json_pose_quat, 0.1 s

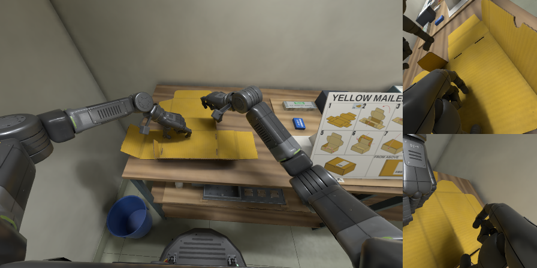R 581 -19 901, 18 14 -97, 74 63 23, 31, tips 16 15 107, 16 78 108, 6 44 74, -10 40 66, -22 39 60. L 505 116 828, 2 -2 -100, -12 99 -2, 38, tips 13 -11 114, 16 -83 116, 6 -44 74, -10 -40 66, -22 -39 60. Base. Head 2 50. Camera 77 3 1401, 62 2 -79, 3 -100 0
{"right": {"position": [0.581, -0.019, 0.901], "rotation": [0.050, 0.419, 0.901, 0.103], "gripper": 0.031, "thumb": [0.016, 0.015, 0.107], "index": [0.016, 0.078, 0.108], "middle": [0.006, 0.044, 0.074], "ring": [-0.010, 0.040, 0.066], "little": [-0.022, 0.039, 0.060]}, "left": {"position": [0.505, 0.116, 0.828], "rotation": [0.007, -0.062, 0.998, -0.009], "gripper": 0.038, "thumb": [0.013, -0.011, 0.114], "index": [0.016, -0.083, 0.116], "middle": [0.006, -0.044, 0.074], "ring": [-0.010, -0.040, 0.066], "little": [-0.022, -0.039, 0.060]}, "base": [0.000, 0.000, 0.000], "head": [0.030, 0.881]}

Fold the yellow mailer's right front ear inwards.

{"right": {"position": [0.532, -0.033, 0.905], "rotation": [0.051, 0.427, 0.896, 0.112], "thumb": [0.016, 0.015, 0.106], "index": [0.016, 0.078, 0.107], "middle": [0.006, 0.043, 0.075], "ring": [-0.010, 0.040, 0.067], "little": [-0.021, 0.039, 0.060]}, "left": {"position": [0.501, 0.118, 0.809], "rotation": [-0.001, -0.064, 0.998, 0.000], "gripper": 0.041, "thumb": [0.020, -0.011, 0.115], "index": [0.014, -0.091, 0.118], "middle": [0.006, -0.043, 0.074], "little": [-0.021, -0.039, 0.060]}}
